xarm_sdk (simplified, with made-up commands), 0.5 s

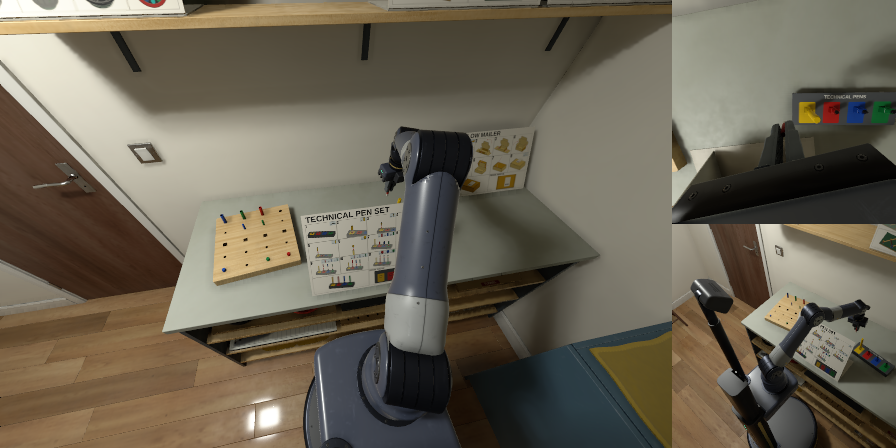R 652 -175 1024, 16 2 -99, 17 -99 0, 7. Base. Head -9 49. Camera 18 140 1598, 64 -11 -76, -16 -99 0
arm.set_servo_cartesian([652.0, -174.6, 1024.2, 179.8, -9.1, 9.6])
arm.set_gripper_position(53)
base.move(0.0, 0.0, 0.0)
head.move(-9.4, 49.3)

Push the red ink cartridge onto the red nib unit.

arm.set_servo_cartesian([639.9, -279.0, 998.3, 179.7, -9.0, 9.0])
arm.set_gripper_position(2)
